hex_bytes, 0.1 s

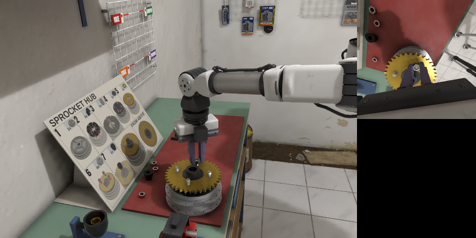R 28 447 694, 0 100 0, 95 0 30, 16. Base. Camera 558, -2 42 91, 100 5 0

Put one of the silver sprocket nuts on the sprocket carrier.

8057FB7FB800802ABAF0D800800800
